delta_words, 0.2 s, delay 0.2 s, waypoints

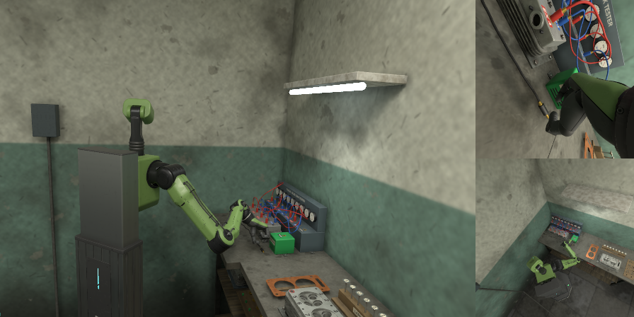R 156 675 1467, 22 89 -41, 89 -1 46, 14, tips 17 27 106, 17 67 107, 6 44 74, -10 41 66. Base. Camera 1513, 1 16 99, 100 -5 0

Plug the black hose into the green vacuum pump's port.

R right 1 down 15 away 2 tipaway 0 open 1t499499501i500501500m500500500r500500499 B500500500
